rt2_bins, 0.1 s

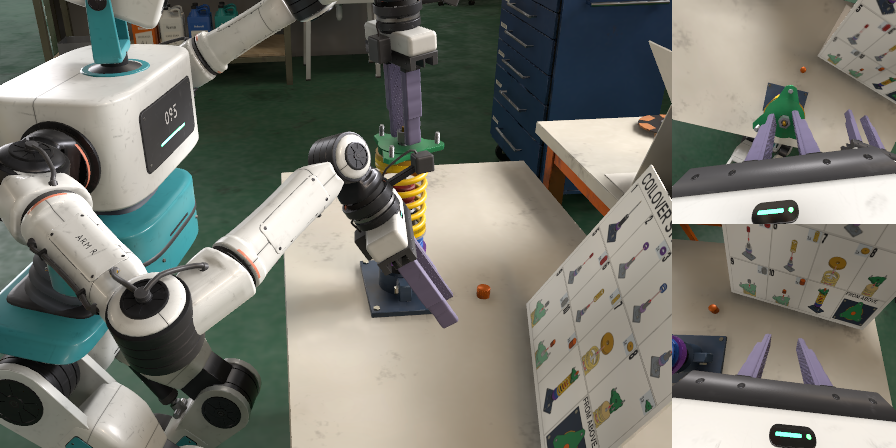R 582 -169 122, 54 8 -84, 13 -99 -1, 48. L 508 57 288, 8 6 -100, 59 -81 0, 31. Base. Camera 574 -985 670, -15 87 -46, 99 16 -2

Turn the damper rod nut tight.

0 128 128 128 128 128 128 160 127 128 128 123 133 164 193 128 128 128
